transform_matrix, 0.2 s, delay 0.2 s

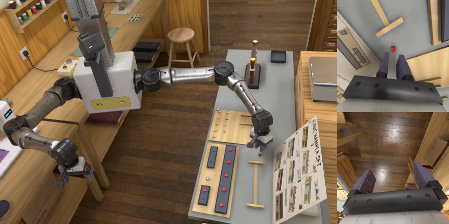R 576 -71 237, 0 0 -100, 0 -100 0, 94. L 349 746 65, 5 2 -100, -80 -60 -5, 21. Base. Camera 1348 426 1243, -74 -8 -66, 1 99 -12
right matrix: 1.000 0.000 0.001 0.576 0.000 -1.000 0.000 -0.071 0.001 0.000 -1.000 0.237; gripper: 0.094
left matrix: 0.603 -0.796 0.052 0.349 -0.798 -0.603 0.021 0.746 0.015 -0.055 -0.998 0.065; gripper: 0.021
base: 0.000 0.000 0.000

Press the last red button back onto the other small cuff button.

right matrix: 1.000 0.000 0.000 0.576 0.000 -1.000 0.000 -0.071 0.000 0.000 -1.000 0.237
left matrix: 0.696 -0.718 0.002 0.351 -0.718 -0.696 -0.002 0.748 0.003 -0.001 -1.000 0.049
